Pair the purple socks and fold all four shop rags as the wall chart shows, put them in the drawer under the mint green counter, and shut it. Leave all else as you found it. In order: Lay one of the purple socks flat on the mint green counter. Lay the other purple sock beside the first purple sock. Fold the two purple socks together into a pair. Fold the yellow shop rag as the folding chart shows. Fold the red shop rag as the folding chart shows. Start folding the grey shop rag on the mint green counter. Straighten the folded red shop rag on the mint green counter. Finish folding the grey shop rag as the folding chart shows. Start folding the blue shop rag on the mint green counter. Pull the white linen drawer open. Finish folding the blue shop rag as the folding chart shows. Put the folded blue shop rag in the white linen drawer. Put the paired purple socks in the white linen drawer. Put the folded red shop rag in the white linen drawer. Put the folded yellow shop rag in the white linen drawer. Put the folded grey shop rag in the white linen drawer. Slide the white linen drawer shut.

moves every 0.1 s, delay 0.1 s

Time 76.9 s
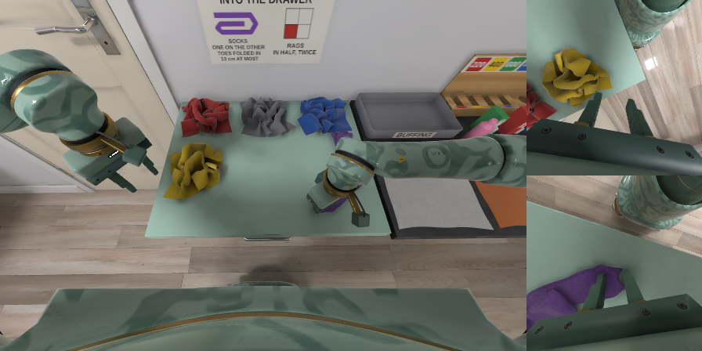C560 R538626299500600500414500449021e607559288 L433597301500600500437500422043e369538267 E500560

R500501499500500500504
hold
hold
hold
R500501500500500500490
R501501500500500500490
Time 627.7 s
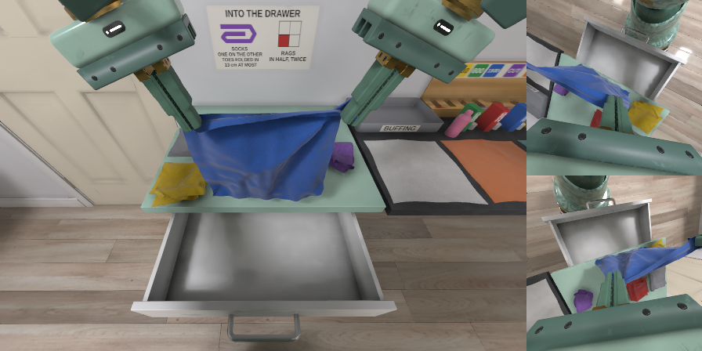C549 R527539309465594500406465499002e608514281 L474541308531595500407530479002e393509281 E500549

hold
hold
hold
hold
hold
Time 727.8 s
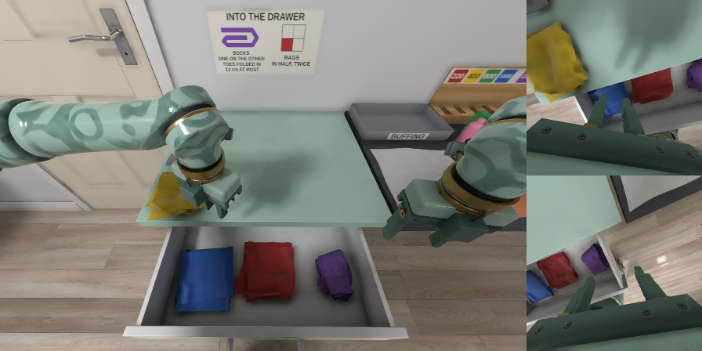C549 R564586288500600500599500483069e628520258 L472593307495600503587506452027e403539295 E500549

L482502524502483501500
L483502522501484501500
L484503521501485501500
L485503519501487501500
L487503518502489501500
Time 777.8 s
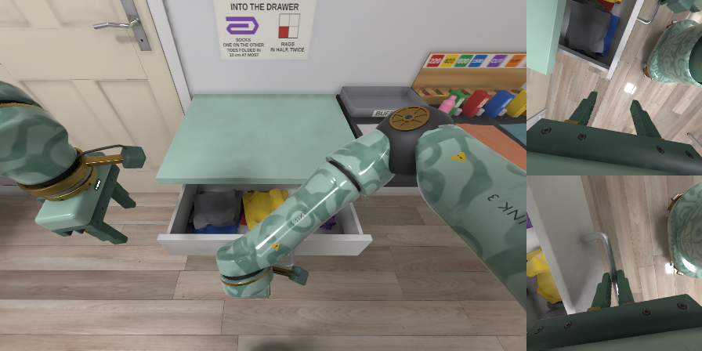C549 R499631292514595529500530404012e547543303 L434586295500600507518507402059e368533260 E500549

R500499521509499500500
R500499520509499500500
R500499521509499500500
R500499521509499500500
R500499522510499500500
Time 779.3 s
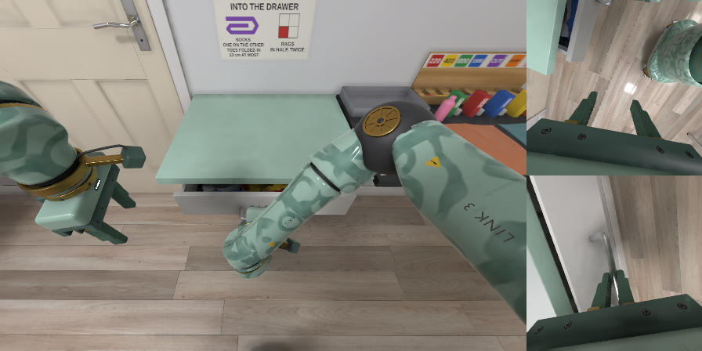C549 R499630324514570570500571430012e539540301 L434586295500600507518507402059e368533260 E500549

R499497519509498500500
R499497518508499500500
R499497516506499500500
R498497516505499500500
R499497515
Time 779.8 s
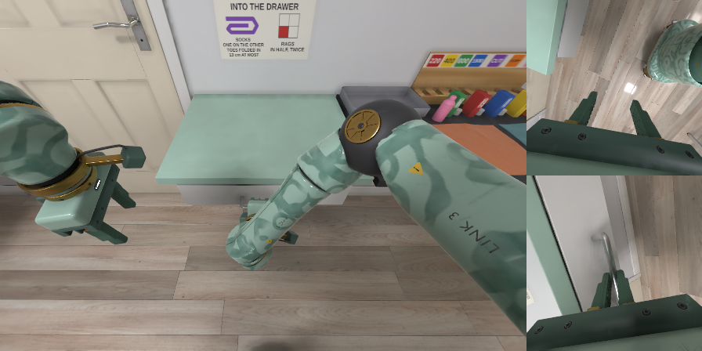C549 R499630333514561578500579439012e534539299 L434586295500600507518507402059e368533260 E500549

R499497515503499500500
R499497514
R499497513503499500500
R498497512
R498497508
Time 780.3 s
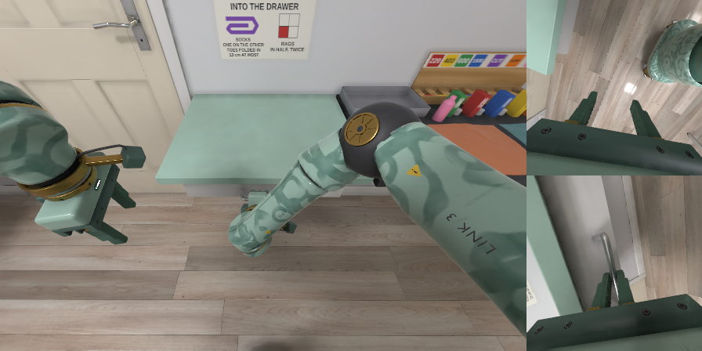C549 R499630341514558580500581441012e534540299 L434586295500600507518507402059e368533260 E500549

R498497505
hold
hold
R498497500
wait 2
R498497500
R499497501
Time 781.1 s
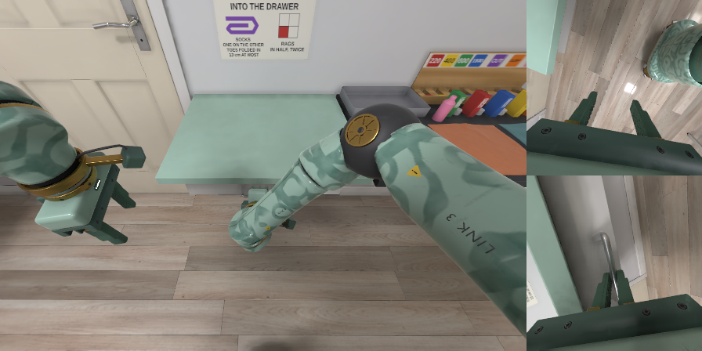C549 R499630343514558580500581442012e534541300 L434586295500600507518507402059e368533259 E500549

R499498503
R499498504
R499498505
R499499505
R499499503
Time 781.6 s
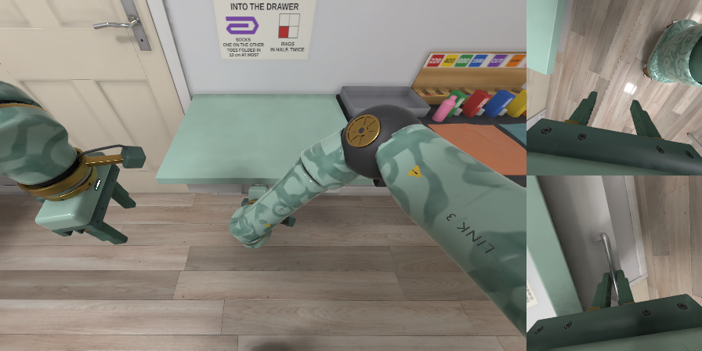C549 R499630345514558580500581442012e535541300 L434586295500600507518507402059e368533260 E500549

R500499503
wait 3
R500499504
hold
R500499505
hold
hold
R500499503
R500499502501499499508
R500499501
R500499501501499500510
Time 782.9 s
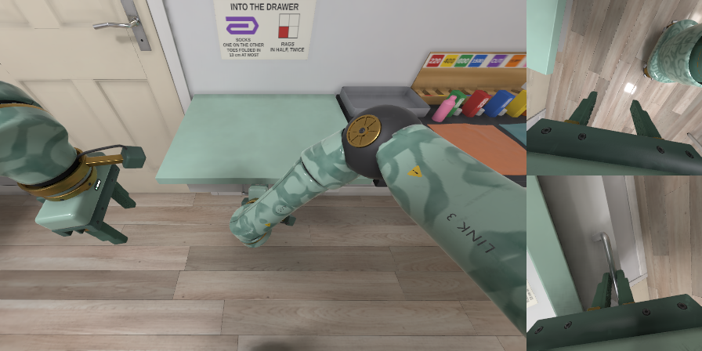C549 R499630346514558580500581442012e535541300 L434586295500600507518507402059e368533260 E500549

hold
R500501499500500500510
hold
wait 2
R501499499
R500497497
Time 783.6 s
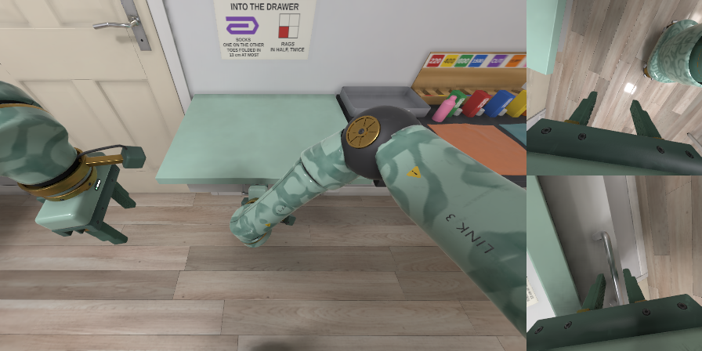C549 R499630346513557581500582442032e535541300 L434586295500600507518507402059e368533260 E500549

R499495494500500500503
R498493490
R497491487
R497488484
R497487483
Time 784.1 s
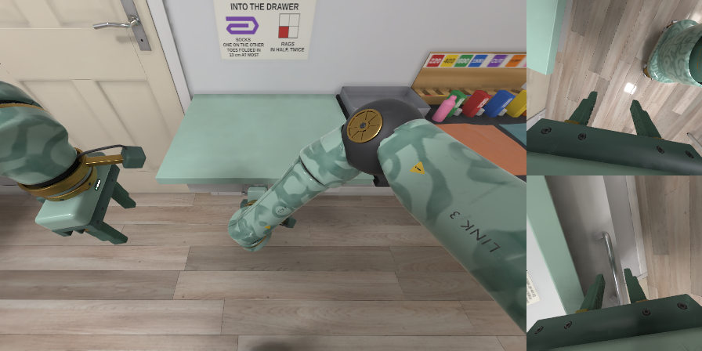C549 R498627342513557581500582442035e534539300 L434586295500600507518507402059e368533260 E500549

R498487483499500500500
R499488483498500500506
R502487483497500499500
R507487483496500498505
R513487483493499498500
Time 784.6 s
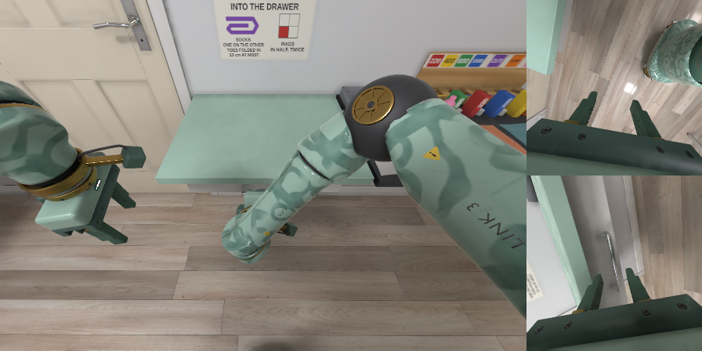C549 R498621333513559579501580440041e533531299 L434586295500600507518507402059e368533260 E500549

R517487482491498497505e516475501
R521486480488497496500e525474502
R524485479486497496505e532475502
R527486480485497496500
R528486481485496496504
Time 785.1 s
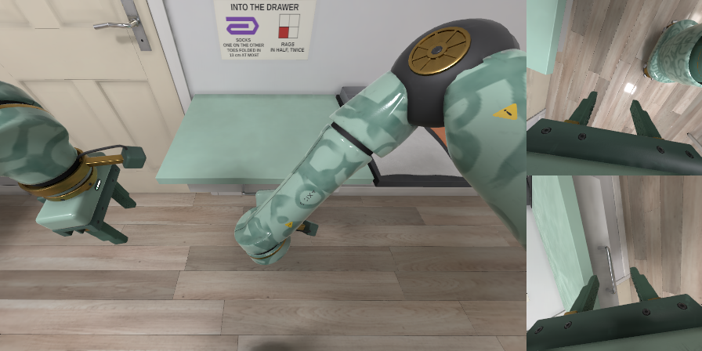C549 R507614324513572569508568427056e543520300 L434586295500600507518507402059e368533260 E500549

R527487482485496496500
R526488484485496497505
R524489486487496497500
R520491488489496498505
R514494491492497498500
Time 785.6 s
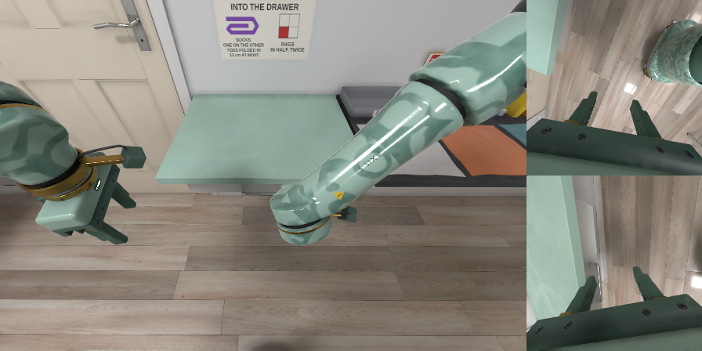C549 R520607315513586550518547414065e562510298 L434586295500600507518507402059e368533260 E500549

R509496495494499499500
R505498497
hold
hold
hold
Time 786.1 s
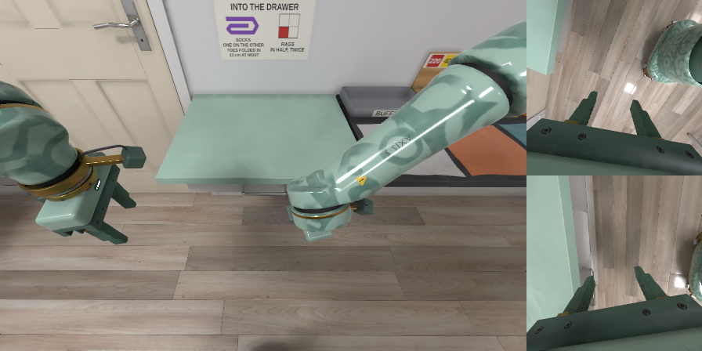C549 R524606312513590542521539410070e569507297 L434586295500600507518507402059e368533260 E500549

hold
hold
hold
hold
hold
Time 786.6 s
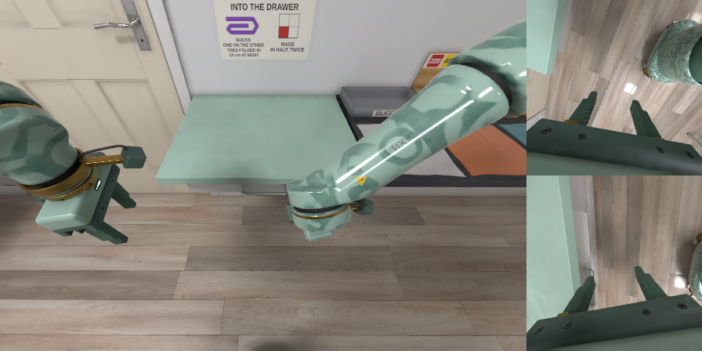C549 R524606312513590542521539410070e569507297 L434586295500600507518507402059e368533260 E500549

hold
hold
hold
hold
hold
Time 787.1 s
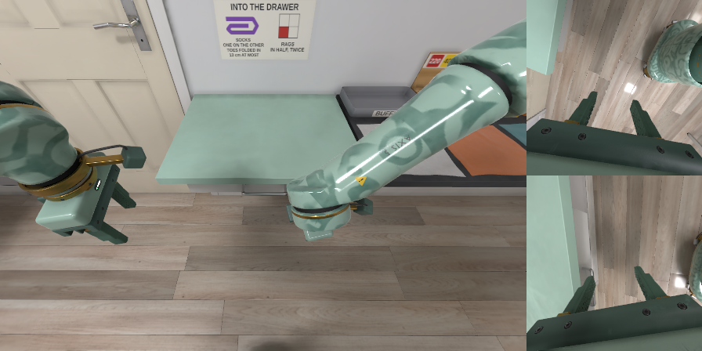C549 R524606312513590542521539410070e569507297 L434586295500600507518507402059e368533260 E500549

done
